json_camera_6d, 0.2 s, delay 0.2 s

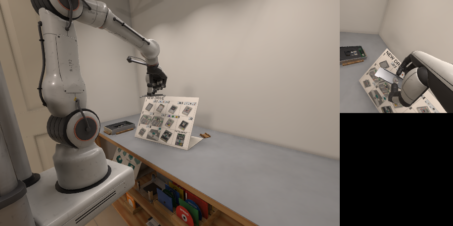R -104 -104 1037, -6 95 31, 22 -29 93, 19, tips 24 39 155, 24 93 157, 9 64 89, -15 61 80, -31 59 72. Base. Camera 419, -7 -97 -23
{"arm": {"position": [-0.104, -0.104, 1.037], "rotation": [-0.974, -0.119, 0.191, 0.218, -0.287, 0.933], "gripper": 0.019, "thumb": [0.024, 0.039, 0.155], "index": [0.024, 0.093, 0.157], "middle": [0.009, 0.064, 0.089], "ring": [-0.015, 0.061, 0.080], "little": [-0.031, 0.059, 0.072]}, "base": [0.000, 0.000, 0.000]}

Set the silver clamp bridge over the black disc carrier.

{"arm": {"position": [-0.162, -0.108, 1.093], "rotation": [-0.941, -0.148, 0.305, 0.336, -0.295, 0.894], "gripper": 0.004, "thumb": [0.024, 0.046, 0.152], "index": [0.025, 0.086, 0.154], "middle": [0.009, 0.063, 0.089], "ring": [-0.015, 0.061, 0.080], "little": [-0.030, 0.059, 0.073]}, "base": [0.000, 0.000, 0.000]}
